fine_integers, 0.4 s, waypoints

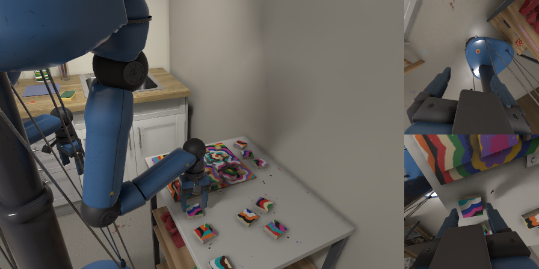R 281 -283 888, -5 -7 -100, 80 -61 0, 66. L 147 224 906, 0 0 -100, 0 -100 0, 94. Base. Camera -293 -671 1571, 73 47 -49, 56 -83 5
28072,-28251,88772,27764,13757,-1227,6562,14701,22386,90576,-31415,0,3,9400,0,0,0

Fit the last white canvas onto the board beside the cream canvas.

28104,-28279,86633,27763,13753,-1222,2562,14728,22376,90574,-31413,0,1,9400,-7,8,0
